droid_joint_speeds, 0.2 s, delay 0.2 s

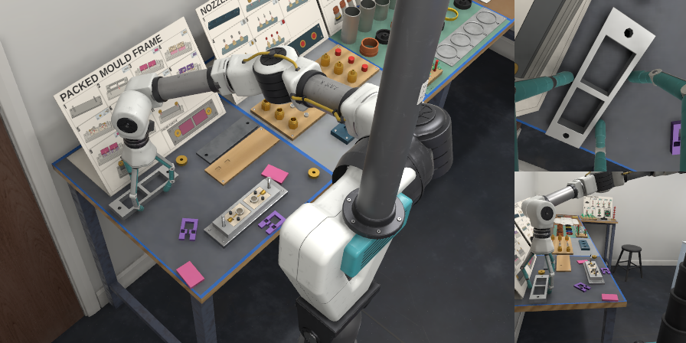R joints 73 14 -99 48 -94 69 35, 636 -48 814, 0 0 -100, -100 0 0, 82, tips 0 -47 200, 41 24 199, -41 24 199. Torso joints 468. Base. Camera -283 517 2182, 43 -46 -78, -72 -69 1

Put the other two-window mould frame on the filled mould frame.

[0.00, 0.00, 0.00, 0.00, 0.00, 0.00, 0.00, 0.70, 0.000, 0.056, -0.014, -0.065, -0.043, -0.014, 0.066, -0.039, -0.014, 0.000, 0.000, 0.000, 0.00]
